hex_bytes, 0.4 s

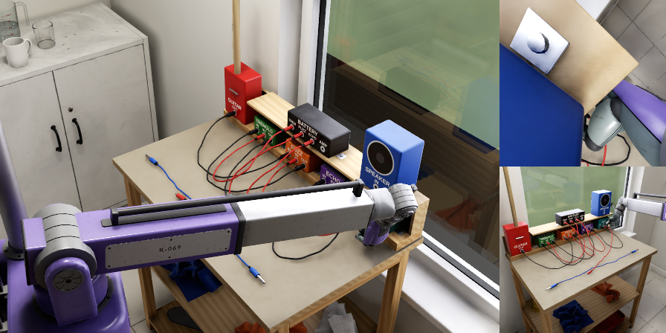R 291 1165 1277, -51 41 76, 25 91 -32, 0, tips 19 38 104, 19 57 103, 7 33 70, -8 29 64, -17 31 57. Base. Camera 2053, 0 61 80, 100 0 0

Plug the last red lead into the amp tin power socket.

88B7FD8017ED860890FFF800800800800800800800800800800800800800800800800800800
